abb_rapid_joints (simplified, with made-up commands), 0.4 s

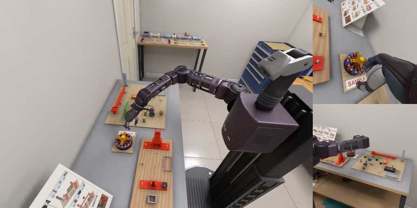R joints 90 39 -103 84 87 -40 4, 596 -105 950, 2 -1 -100, 74 67 1, 34, tips 12 16 104, 20 63 105, 5 63 106, -8 34 55, -18 33 50. Torso joints 678. Base. Camera 441 433 1614, 3 -75 -66, -100 -7 4
MoveAbsJ [90.3,39.1,-102.9,84.2,87.4,-40.0,4.1], v10, fine, tool0;
g_MoveTo 33.9;
Set_thumb [12.2,16.3,104.1];
Set_index [20.0,62.8,105.1];
Set_middle [5.1,62.9,105.6];
Set_ring [-8.2,33.7,55.4];
Set_little [-17.5,33.0,50.2];
Set_torso [677.9];
Set_base [0.0,0.0,0.0];

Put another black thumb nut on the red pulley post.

MoveAbsJ [83.5,40.5,-97.7,66.2,96.8,-40.0,-11.6], v300, fine, tool0;
g_MoveTo 34.1;
Set_thumb [12.4,16.4,104.1];
Set_index [20.0,63.4,105.1];
Set_middle [5.1,62.7,105.5];
Set_little [-17.3,33.0,50.3];
